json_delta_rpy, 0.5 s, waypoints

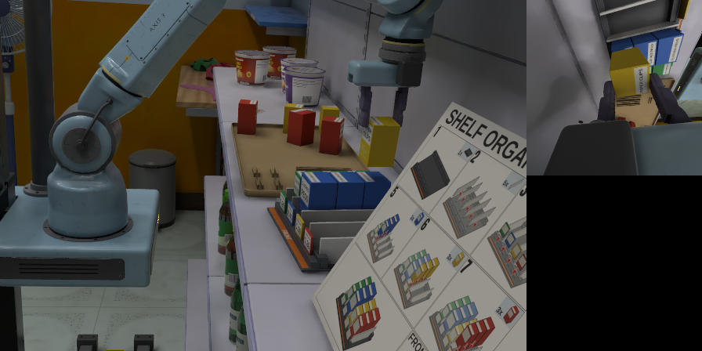R 562 -222 190, 0 0 -100, -99 -11 0, 43. Base. Camera 251 -1193 413, 11 94 -31, 99 -10 6

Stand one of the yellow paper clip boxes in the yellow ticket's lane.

{"arm": {"position": {"x": 4.1, "y": -36.1, "z": -24.1}, "rotation": {"roll": -0.2, "pitch": 0.0, "yaw": -0.8}, "grip": 0.59}, "base": {"forward": 0.0, "left": -0.1, "turn_left": 0.0}}
